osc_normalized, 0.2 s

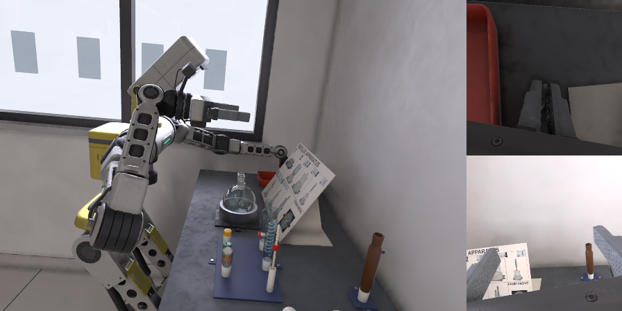R 354 -260 466, 97 24 -7, 24 -97 1, 110. L 667 394 19, 53 -13 -84, -18 -98 4, 8. Base. Camera 367 -1000 579, -2 96 -29, 99 5 9

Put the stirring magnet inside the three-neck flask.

[0.000, 0.000, 0.000, 0.000, 0.000, 0.000, -1.00, -0.034, -0.002, 0.061, -0.086, 0.020, -0.036, 1.00, 0.000, 0.000, 0.000]
